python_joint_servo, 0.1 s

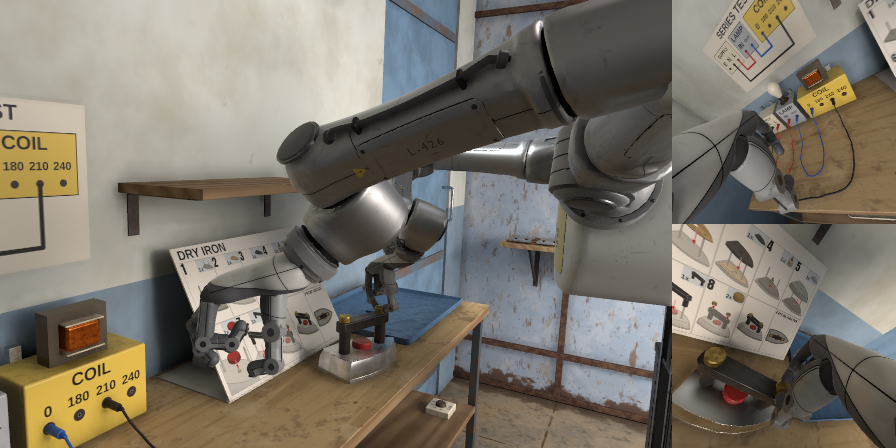R joints 91 28 -92 114 -120 99 -41, 474 -28 118, 0 0 -100, 84 -54 1, 8, tips 17 33 122, 19 66 123, 7 48 68, -12 47 60. L joints 94 121 -111 121 -125 38 -124, 455 551 210, 13 11 -99, -94 -29 -16, 19, tips 16 -26 122, 17 -75 123, 6 -47 80, -11 -43 71. Torso joints 735. Base. Camera 138 998 448, 40 -91 -13, -91 -40 3
right.servo_j([1.581, 0.483, -1.614, 1.995, -2.086, 1.733, -0.708])
right.gripper.move(0.008)
right.move_thumb(0.017, 0.033, 0.122)
right.move_index(0.019, 0.066, 0.123)
right.move_middle(0.007, 0.048, 0.068)
right.move_ring(-0.012, 0.047, 0.060)
left.servo_j([1.643, 2.107, -1.945, 2.106, -2.176, 0.661, -2.168])
left.gripper.move(0.019)
left.move_thumb(0.016, -0.026, 0.122)
left.move_index(0.017, -0.075, 0.123)
left.move_middle(0.006, -0.047, 0.080)
left.move_ring(-0.011, -0.043, 0.071)
torso.move(0.735)
base.move(0.000, 0.000, 0.000)

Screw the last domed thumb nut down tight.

right.servo_j([1.582, 0.483, -1.614, 1.995, -2.083, 1.733, -0.709])
right.gripper.move(0.000)
right.move_thumb(0.020, 0.063, 0.108)
right.move_index(0.025, 0.039, 0.106)
right.move_ring(-0.011, 0.046, 0.060)
left.servo_j([1.643, 2.107, -1.944, 2.105, -2.174, 0.661, -2.170])
left.move_thumb(0.015, -0.026, 0.122)
left.move_middle(0.007, -0.047, 0.080)
left.move_ring(-0.011, -0.044, 0.071)
